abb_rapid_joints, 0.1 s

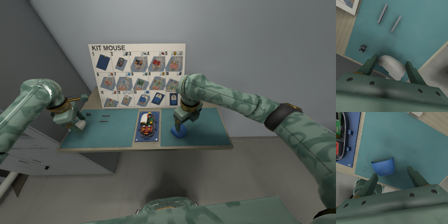R joints 70 31 -68 112 116 -131 90, 438 -116 57, 0 0 -100, 52 -85 1, 82. L joints 48 50 -32 95 108 -131 -3, 500 374 34, 0 0 -100, -97 -25 0, 77. Torso joints 279. Base. Head -6 51. Camera 166 -7 487, 63 -7 -77, -11 -99 0
T_ROB_R: MoveAbsJ [70.4,31.0,-68.3,112.3,115.8,-131.1,90.2], vmax, fine, tool0;
T_ROB_R: g_MoveTo 81.7;
T_ROB_L: MoveAbsJ [48.2,50.2,-32.2,95.3,108.1,-131.2,-2.7], vmax, fine, tool0;
T_ROB_L: g_MoveTo 77.2;
Set_torso [279.1];
Set_base [0.0,0.0,0.0];
Set_head [-6.1,50.7];

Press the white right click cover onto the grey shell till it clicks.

T_ROB_R: MoveAbsJ [70.6,31.1,-68.3,112.4,115.9,-131.1,90.3], vmax, fine, tool0;
T_ROB_L: MoveAbsJ [55.5,48.2,-39.3,99.4,115.0,-136.2,10.4], vmax, fine, tool0;
T_ROB_L: g_MoveTo 75.9;
Set_torso [278.2];
Set_base [-0.1,0.1,0.0];
